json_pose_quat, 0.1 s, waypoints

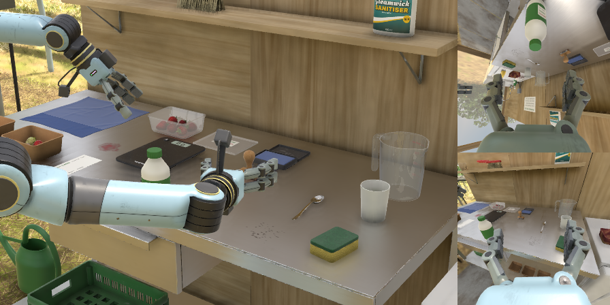R 659 79 255, 43 90 -9, 90 -43 0, 104. L 465 435 266, 63 -10 -77, 15 99 0, 104. Camera 457 -1163 791, 13 92 -37, 99 -15 -1
{"right": {"position": [0.659, 0.079, 0.255], "rotation": [0.360, -0.622, -0.395, -0.572], "gripper": 0.104}, "left": {"position": [0.465, 0.435, 0.266], "rotation": [0.340, 0.071, 0.938, -0.026], "gripper": 0.104}}

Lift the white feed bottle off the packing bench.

{"right": {"position": [0.660, 0.079, 0.242], "rotation": [0.359, -0.622, -0.395, -0.572]}, "left": {"position": [0.465, 0.435, 0.253]}}
